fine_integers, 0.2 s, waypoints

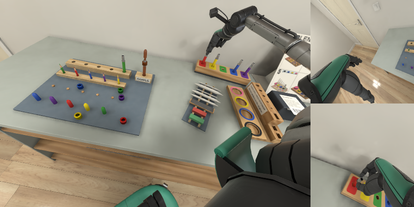R 541 -657 925, 14 8 -99, 65 -76 3, 10, tips 15 30 124, 15 63 126, 7 45 64, -10 42 56, -22 41 52. L 485 287 1290, 0 0 -100, -95 -30 0, 96, tips 15 12 123, 21 -106 124, 4 -106 125, -13 -107 122, -28 -104 102. Base. Head -32 39. Camera 166 -46 1209, 50 -42 -76, -52 -84 12
54095,-65651,92545,-29073,-10852,-2458,954,1508,2974,12445,1540,6345,12570,690,4509,6401,-974,4210,5632,-2174,4093,5172,48451,28696,128965,-25314,18582,5,9600,1506,1199,12309,2110,-10567,12423,402,-10620,12530,-1254,-10690,12154,-2814,-10437,10222,0,0,0,-5658,6825

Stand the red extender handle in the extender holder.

54933,-62285,95526,-28962,-11023,-2408,1507,1513,2619,12444,1471,6793,12572,690,4317,7010,-975,4049,6145,-2122,3994,5640,48453,28751,128947,-25317,18584,-2,9600,1504,1199,12309,2110,-10566,12423,402,-10620,12530,-1255,-10690,12154,-2815,-10437,10222,-13,-15,0,-5659,6811
